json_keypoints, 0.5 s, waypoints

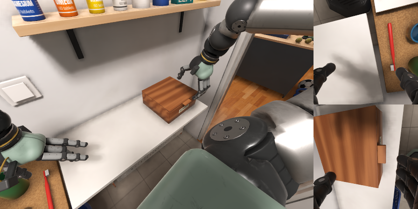R 337 -502 1030, 34 -3 -94, -94 7 -34, 99, tips 0 -59 145, 23 58 147, 0 58 146, -23 58 146. L 442 52 972, -1 -4 -100, 39 92 -5, 100, tips 0 60 145, 23 -103 129, 0 -58 147, -23 -102 129. Base. Camera 110 -61 1365, 50 -52 -69, -72 -70 0
{"right": {"points": [296.1, -499.4, 1142.6, 393.2, -506.4, 1050.5, 281.5, -498.5, 1009.4], "thumb": [0.0, -59.1, 145.3], "index": [23.0, 57.7, 146.6], "middle": [0.0, 57.8, 146.4], "ring": [-23.0, 57.8, 146.5]}, "left": {"points": [443.8, 56.9, 1091.8, 465.6, 106.6, 969.2, 418.5, -3.1, 974.6], "thumb": [0.0, 59.6, 145.3], "index": [23.0, -102.6, 129.0], "middle": [0.0, -57.6, 146.8], "ring": [-23.0, -102.3, 129.4]}, "base": [0.0, 0.0, 0.000]}

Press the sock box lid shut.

{"done": true}
